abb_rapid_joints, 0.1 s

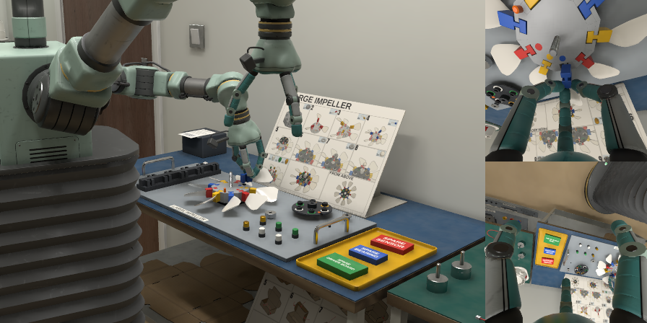R joints -17 132 25 111 -79 94 95, 389 -348 342, 0 0 -100, 0 100 0, 142, tips 0 -82 147, 71 41 147, -71 41 147. L joints 79 29 -83 88 -140 98 142, 602 136 85, 24 -4 -97, -37 92 -13, 5, tips 0 17 146, 10 -6 145, -2 -4 145. Torso joints 356. Base. Camera -177 -1342 584, 43 86 -27, 89 -45 0
T_ROB_R: MoveAbsJ [-16.5,132.5,24.7,111.3,-79.0,93.5,94.8], vmax, fine, tool0;
T_ROB_R: g_MoveTo 142.1;
T_ROB_R: Set_thumb [0.0,-81.8,146.7];
T_ROB_R: Set_index [70.7,40.8,146.7];
T_ROB_R: Set_middle [-70.7,40.8,146.7];
T_ROB_L: MoveAbsJ [78.7,28.8,-83.1,87.6,-140.5,97.7,141.8], vmax, fine, tool0;
T_ROB_L: g_MoveTo 5.5;
T_ROB_L: Set_thumb [0.0,16.6,146.2];
T_ROB_L: Set_index [10.1,-5.7,145.2];
T_ROB_L: Set_middle [-1.9,-3.6,144.7];
Set_torso [355.7];
Set_base [0.0,0.0,0.0];

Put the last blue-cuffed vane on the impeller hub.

T_ROB_L: MoveAbsJ [77.6,29.0,-81.6,86.7,-140.4,97.5,144.7], vmax, fine, tool0;
T_ROB_L: g_MoveTo 0.0;
T_ROB_L: Set_thumb [1.0,-1.2,136.4];
T_ROB_L: Set_index [-2.9,9.3,134.2];
T_ROB_L: Set_middle [0.2,6.5,140.7];
